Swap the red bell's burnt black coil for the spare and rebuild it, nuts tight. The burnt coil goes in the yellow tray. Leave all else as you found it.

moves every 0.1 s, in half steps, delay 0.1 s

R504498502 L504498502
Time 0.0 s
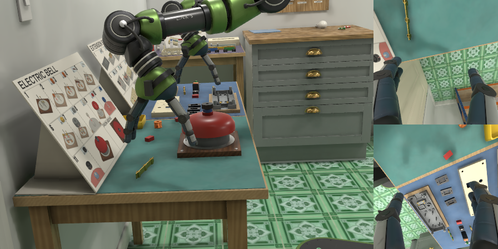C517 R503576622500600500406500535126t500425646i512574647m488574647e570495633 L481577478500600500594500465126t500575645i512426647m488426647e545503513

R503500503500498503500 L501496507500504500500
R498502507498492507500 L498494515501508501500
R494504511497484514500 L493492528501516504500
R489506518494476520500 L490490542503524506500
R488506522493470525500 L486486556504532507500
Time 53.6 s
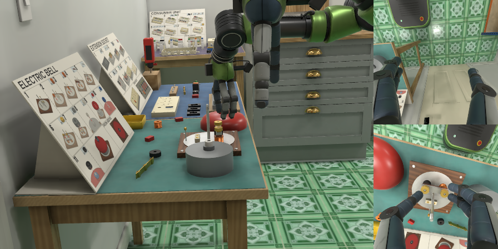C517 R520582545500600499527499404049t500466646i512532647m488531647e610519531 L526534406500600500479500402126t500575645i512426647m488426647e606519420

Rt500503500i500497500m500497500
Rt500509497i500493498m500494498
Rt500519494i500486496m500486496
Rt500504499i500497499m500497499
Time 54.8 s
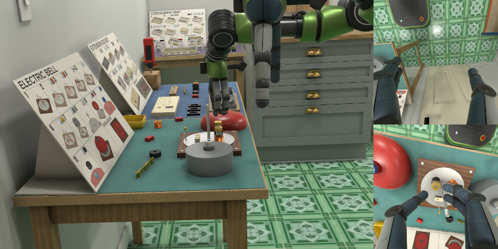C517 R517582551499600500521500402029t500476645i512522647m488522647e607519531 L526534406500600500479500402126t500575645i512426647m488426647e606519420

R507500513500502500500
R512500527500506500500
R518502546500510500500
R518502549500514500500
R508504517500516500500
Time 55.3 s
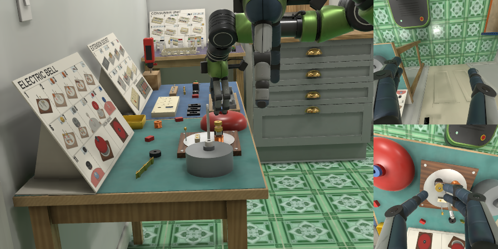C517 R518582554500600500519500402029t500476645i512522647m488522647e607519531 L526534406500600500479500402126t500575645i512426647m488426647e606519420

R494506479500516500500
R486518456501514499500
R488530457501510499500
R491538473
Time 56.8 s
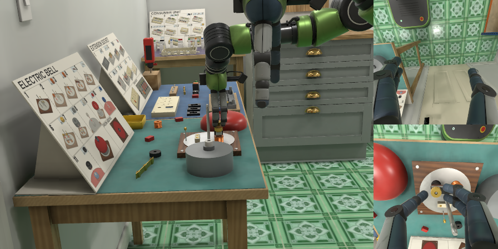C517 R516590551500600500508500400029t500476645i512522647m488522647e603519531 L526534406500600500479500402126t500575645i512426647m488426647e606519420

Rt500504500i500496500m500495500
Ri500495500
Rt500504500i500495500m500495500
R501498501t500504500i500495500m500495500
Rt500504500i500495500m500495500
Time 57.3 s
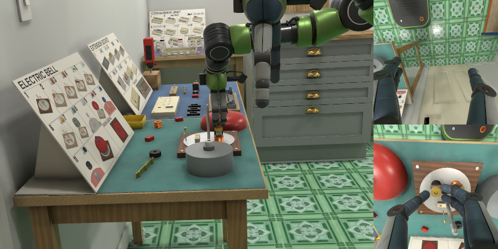C517 R516590551500600500508500400021t500480645i512518647m488518647e603519531 L526534406500600500479500402126t500575645i512426647m488426647e606519420

Rt500504500i500495500m500495500
Rt500504500i500499500m500494500
Rt500499500i500499499m500499499
Rt500511495i500490496m500491496
Rt500520491i500482493m500484493
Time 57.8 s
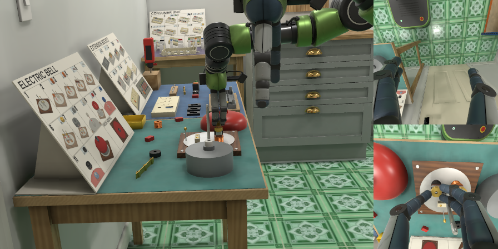C517 R516590551500600500508500400015t500483646i512516647m488514647e603519531 L526534406500600500479500402126t500575645i512426647m488426647e606519420

R503500500500494500500t500521490i500482493m500483493
R503500500499460501500t500517492m500486494
R503504500499422501500t500512494i500486494
R503504500500390500500t500513494m500488494
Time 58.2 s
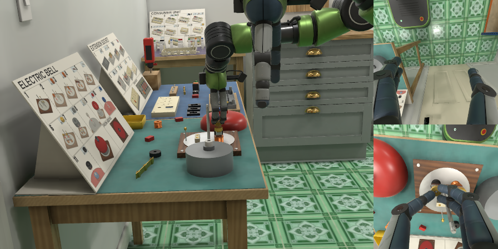C517 R516590551500600500518500402003t500490642i512512646m488509645e604519531 L526534406500600500479500402126t500575645i512426647m488426647e606519420

R503504500500376500500t500514493i500485494m500487494
R503504500501374501500
R503504503501378501500t500515492i500484493m500486493
R503502503503410503500t500516492i500483493
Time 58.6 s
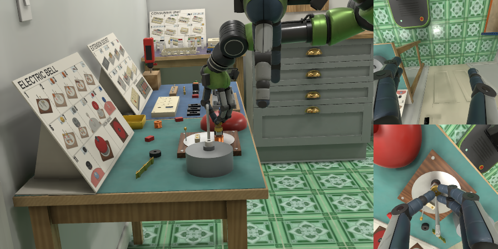C517 R516589551501600499574499433003t500490642i512512646m488509645e613519531 L526534406500600500479500402126t500575645i512426647m488426647e606519420

hold
R501502504501478501500t500517491i500482492m500484492
Rt500518490
Rt500519490i500481492m500483492
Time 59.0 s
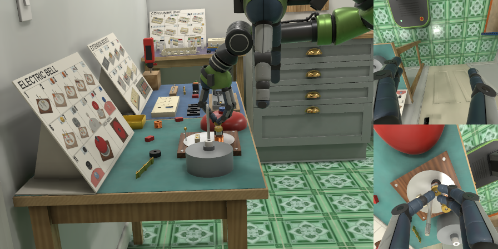C517 R516589551500600500591500458003t500490642i512512646m488509645e616519530 L526534406500600500479500402126t500575645i512426647m488426647e606519420

hold
Rt500520489i500480491m500482491
Rt500516491i500483493m500486493
Rt500497500i500502499m500505500
Rt500470504i500528502m500529502
Rt500461504i500536502m500534503
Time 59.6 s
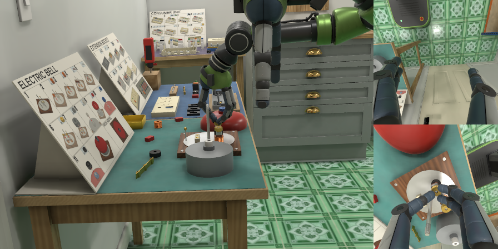C517 R516589551500600500591500460004t500490642i512513645m488510645e616519530 L526534406500600500479500402126t500575645i512426647m488426647e606519420

Rt500458502i500538500m500538501
Rt500478499i500521499m500524499
Ri500509499m500512499
Rm500505499
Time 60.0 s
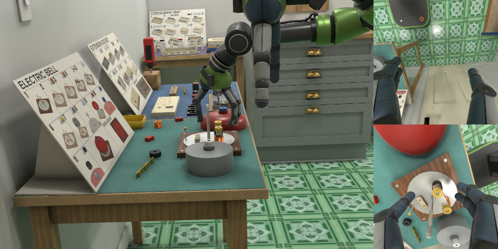C517 R516590552500600500591500460084t500448646i512550647m488548647e616519530 L526534406500600500479500402126t500575645i512426647m488426647e606519420

R501500499500512500500
R501500499500536500500t500501500i500499500
R501500499500558500500
R503500500500572500500
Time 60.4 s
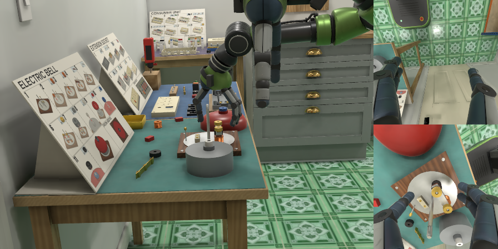C517 R516590551500600500587500451086t500448645i512551647m488551647e616519530 L526534406500600500479500402126t500575645i512426647m488426647e606519420

R507498499500568500500
R520496498499546499500
R537496493496522496500
R559496484492508494500
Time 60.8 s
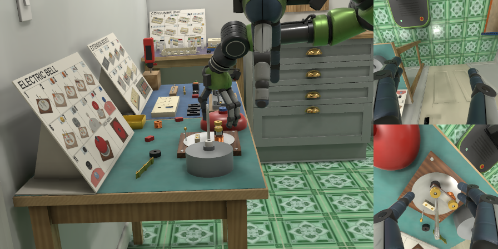C517 R518590551500600499566499425085t500448645i512550647m488551647e614519531 L526534406500600500479500402126t500575645i512426647m488426647e606519420

R563496474490502493500
R555494468490500493500
R531496472
R501498483
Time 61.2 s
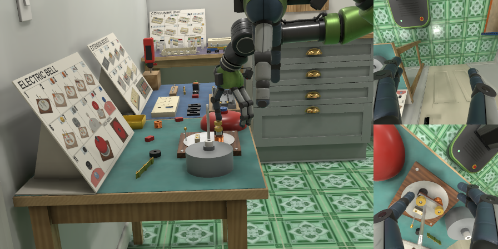C517 R527589547504600494564493424085t500449645i512550647m488551647e620519530 L526534406500600500479500402126t500575645i512426647m488426647e606519420

R475498488
R460498477499500499500
R463498463
R477500448
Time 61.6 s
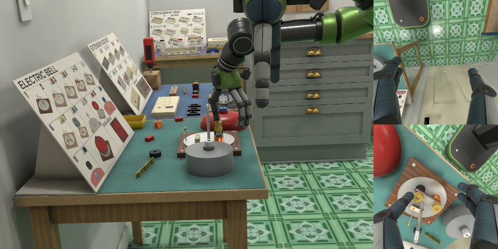C517 R524589544505600494564492424088t500446645i512550647m488551647e618519530 L526534406500600500479500402126t500575645i512426647m488426647e606519420

R499500449
R523500463t500505501
R539500486t500505501
R546498515
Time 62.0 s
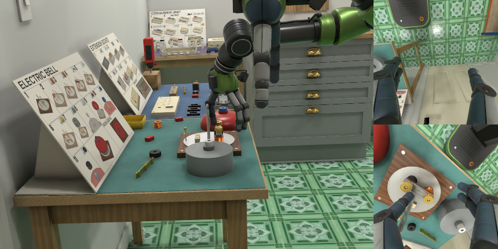C517 R523589537505600493565492424086t500448645i512550647m488551646e616519531 L526534406500600500479500402126t500575645i512426647m488426647e606519420

R542500537t500502500
R530500554
R506500551t500496500
R481500539t500494500
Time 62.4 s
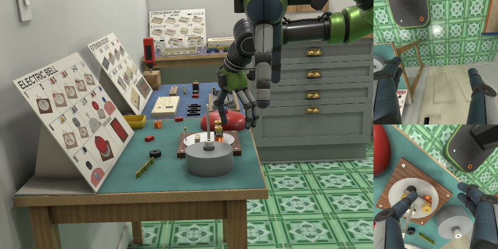C517 R529589542506600493565491424078t500456646i512550647m488551647e622519530 L527534406500600500479500402126t500575645i512426647m488426647e606519420

R463500515t500493500
R455498487t500494499
R459496464
R474496448
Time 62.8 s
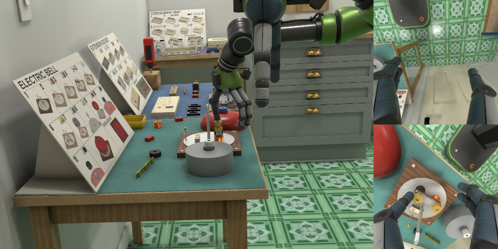C517 R524589545506600493564491424088t500445645i512550647m488551647e618519530 L526534407500600500479499402126t500575645i512426647m488426647e606519420

R498498448
R523498463t500504500
R539498486t500504501
R546498515t500503501
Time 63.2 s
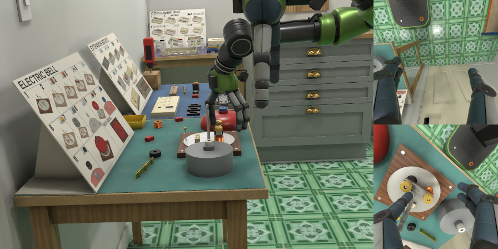C517 R523589537505600493565491424088t500446645i512550647m488551647e616519531 L526535406500600500479500402126t500575645i512426647m488426647e606519420

R542500537t500503501
R532504555
R508504553
R481502542t500493499
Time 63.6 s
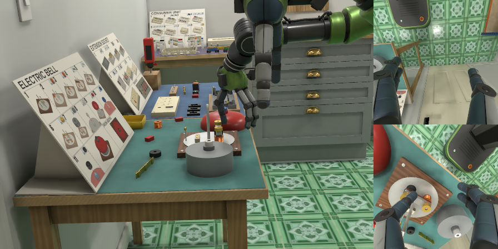C517 R529589541505600493565491425079t500455646i512550647m488551646e622519530 L527534406500600500479500402126t500575645i512426647m488426647e606519420

R462498518
R454498488t500494499
R459496464t500495499
R474498448t500498500
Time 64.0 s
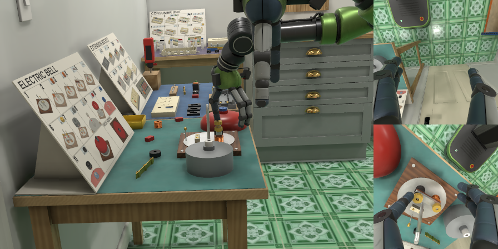C517 R524589545506600493564491424088t500445645i512550647m488551647e618519530 L526534407500600500479499402126t500575645i512426647m488426647e606519420

R499498449
R523498463t500503501
R539498486t500504501
R546498515t500504501
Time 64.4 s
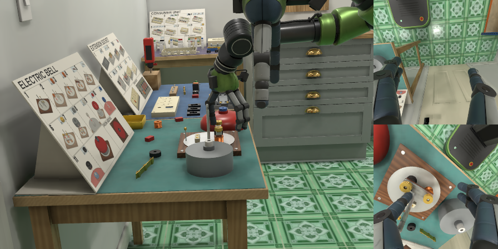C517 R523589537505600493565491424089t500445645i512550647m488551646e616519531 L526534406500600500479500402126t500575645i512426647m488426647e606519420

R544500539t500504500
R533502557t500502500
R515502554
Rt500494500
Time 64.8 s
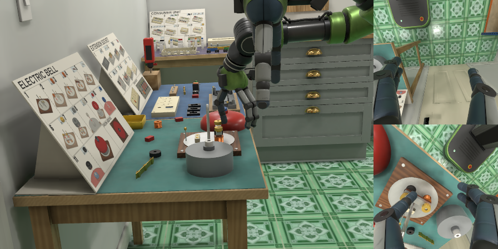C517 R529589541505600493565491425079t500455646i512550647m488551646e623519530 L526534406500600500479500402126t500575645i512426647m488426647e606519420

hold
hold
hold
hold
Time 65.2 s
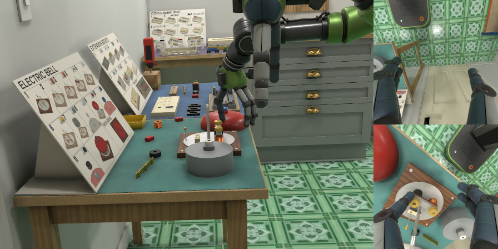C517 R528589545506600493564491424085t500448646i512550647m488551646e622519530 L526534407500600500479500402126t500575645i512426647m488426647e606519420

hold
hold
R487500504
R470500503
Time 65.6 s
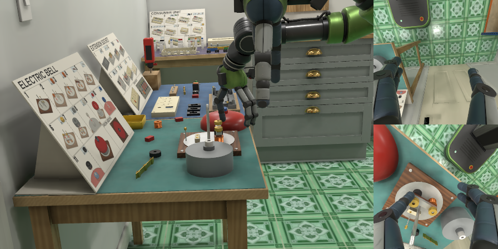C517 R529589545505600493564491424085t500448646i512550647m488551647e622519530 L526534406500600500479500402126t500575645i512426647m488426647e606519420

R459498488
R457498471
R471496454t500501500
R487498447t500504500
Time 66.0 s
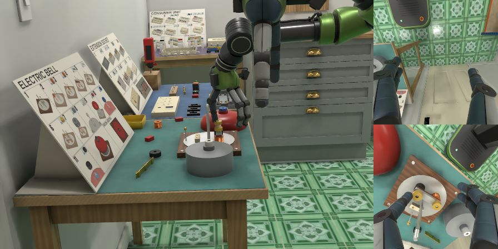C517 R524589544506600493564491424089t500445645i512550647m488551647e617519530 L526534407500600500479500402126t500575645i512426647m488426647e606519420

R515498457t500506500
R534500474t500507500
R545498502
R547500527
